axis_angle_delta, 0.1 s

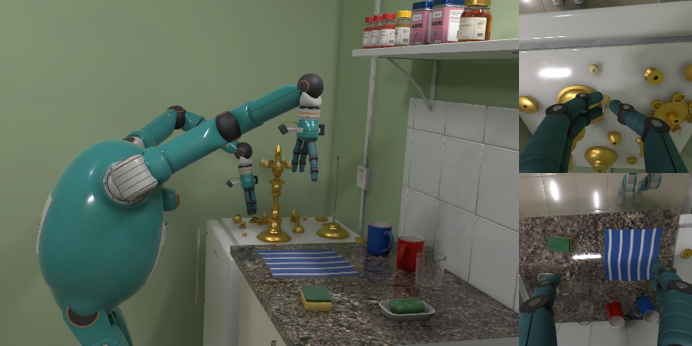R 509 -321 368, 0 0 -100, 0 100 0, 126, tips 0 -75 146, 12 74 147, -12 74 147. L 516 352 98, 16 -6 -98, 10 99 -4, 8, tips 0 14 145, 12 -12 147, -12 -10 147. Base. Camera -9 -1883 633, 24 96 -17, 97 -23 4

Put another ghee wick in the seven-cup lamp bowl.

right position: 0.1 0.0 -0.1; rotation: -0.26 0.94 0.22 0.1
left position: 3.3 3.8 -1.0; rotation: 0.11 -0.04 -0.99 4.3; gripper: 0.0; thumb: 0.0 -0.8 -0.3; index: 0.0 0.6 -0.2; middle: 0.0 0.6 -0.3
base: 0.0 0.0 0.0
